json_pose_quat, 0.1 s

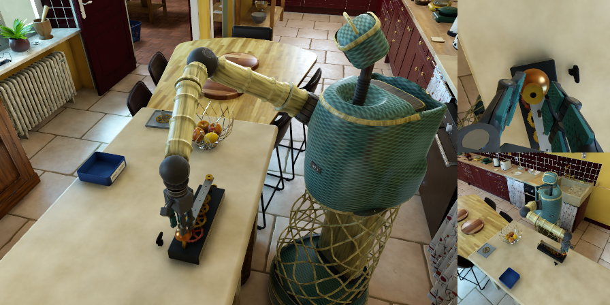R 777 16 176, 0 1 -100, 32 -95 -1, 37. Base. Camera 990 737 1037, -38 -70 -61, -88 48 0
{"arm": {"position": [0.777, 0.016, 0.176], "rotation": [0.004, -0.986, -0.164, -0.002], "gripper": 0.037}, "base": [0.000, 0.000, 0.000]}

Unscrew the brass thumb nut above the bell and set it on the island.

{"arm": {"position": [0.776, 0.016, 0.177], "rotation": [0.003, -0.998, 0.059, -0.002]}}
